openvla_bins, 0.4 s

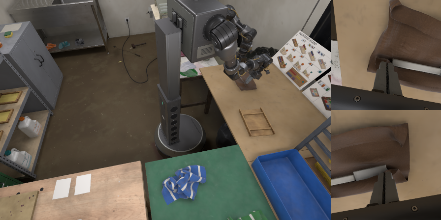R 655 -228 1422, -31 63 71, 13 77 -63, 2. L 622 -383 1544, -5 64 77, 12 77 -63, 2. Base. Camera 1864, -4 -63 -77

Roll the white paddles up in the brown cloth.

130 128 128 128 128 128 2 130 128 129 128 130 126 0 128 128 128
